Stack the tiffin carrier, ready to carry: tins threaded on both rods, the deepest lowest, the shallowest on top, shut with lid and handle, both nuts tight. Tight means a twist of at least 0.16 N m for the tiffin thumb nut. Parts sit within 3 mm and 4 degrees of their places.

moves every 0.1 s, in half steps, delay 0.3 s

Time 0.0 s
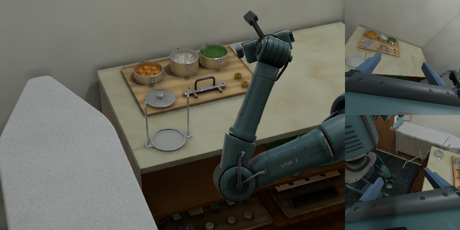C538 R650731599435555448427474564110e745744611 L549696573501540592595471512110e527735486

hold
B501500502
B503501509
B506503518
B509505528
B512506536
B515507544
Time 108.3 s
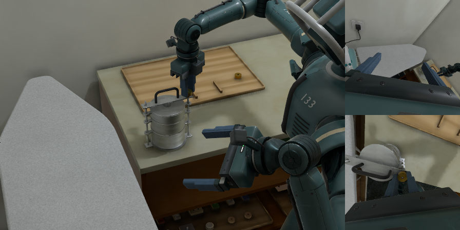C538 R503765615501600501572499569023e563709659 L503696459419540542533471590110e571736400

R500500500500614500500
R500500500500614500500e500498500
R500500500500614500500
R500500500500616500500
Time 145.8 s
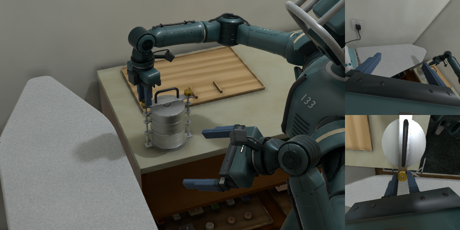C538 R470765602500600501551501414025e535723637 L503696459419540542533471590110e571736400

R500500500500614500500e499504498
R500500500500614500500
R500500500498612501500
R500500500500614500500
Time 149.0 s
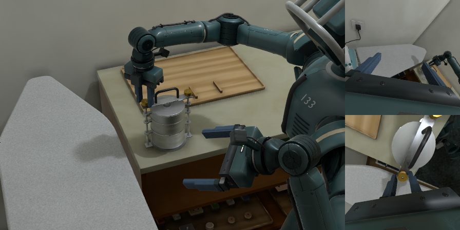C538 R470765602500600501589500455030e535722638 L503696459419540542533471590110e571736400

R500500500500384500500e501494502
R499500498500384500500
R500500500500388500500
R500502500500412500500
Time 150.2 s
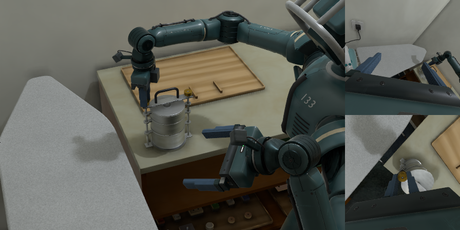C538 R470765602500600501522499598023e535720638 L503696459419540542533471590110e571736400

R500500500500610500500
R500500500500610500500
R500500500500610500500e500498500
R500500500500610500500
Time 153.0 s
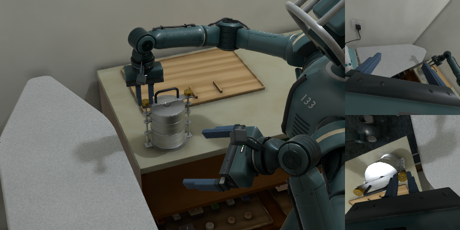C538 R470766602501600502402501479023e535726636 L503696459419540542533471590110e571736400

R500500500500498500515
R500500500500498500507
hold
hold
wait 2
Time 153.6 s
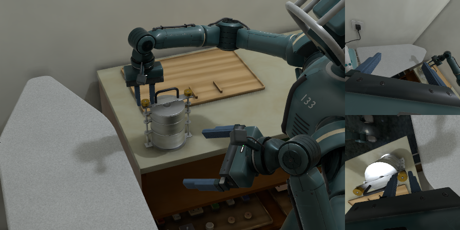C538 R470766602501600502402501478030e535726636 L503696459419540542533471590110e571736400

R500498500
R500480500
R500458500500500500540
R504442500501500509540e504468511
R511436498501500518540
R516448500502500527537
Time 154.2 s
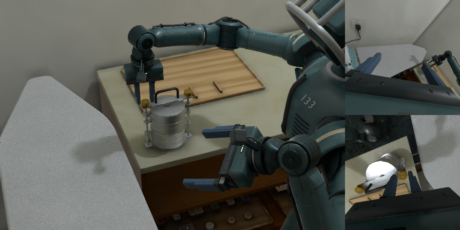C538 R470762602501600502402501478030e534725636 L503696459419540542533471590110e571736400

R518464499503500533500
R518472499505500536500
R520472498504500537500
R520472498503500536500
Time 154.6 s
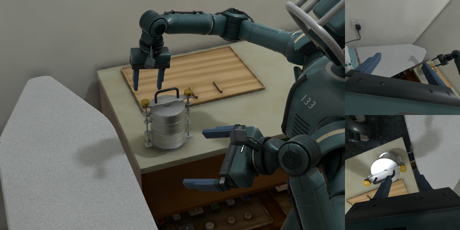C538 R472751602485599503404486478065e538720641 L503696459419540542533471590110e571736400

R518474499503500533500
R512480497504500526500
R510484497501500518500
R506490499501500509500
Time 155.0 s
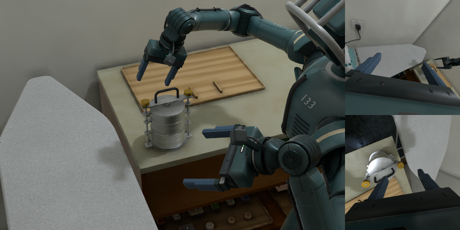C538 R476744601458591506411460477080e547721649 L503696459419540542533471590110e571736400

hold
hold
hold
hold
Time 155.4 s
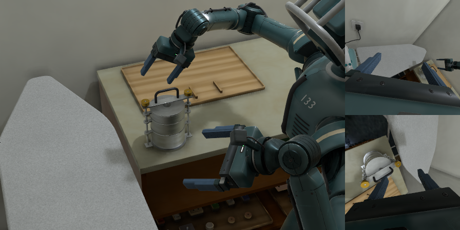C538 R478741601448585507416451476080e551721652 L503696459419540542533471590110e571736400

hold
hold
hold
hold
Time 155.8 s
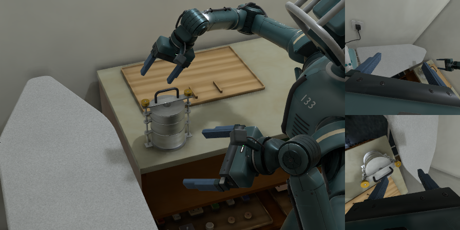C538 R478741601448585507416451476080e551721652 L503696459419540542533471590110e571736400

hold
hold
hold
hold
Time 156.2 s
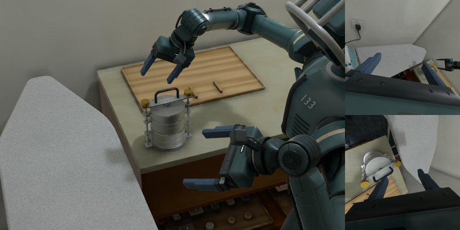C538 R478741601448585507416451476080e551721652 L503696459419540542533471590110e571736400

done
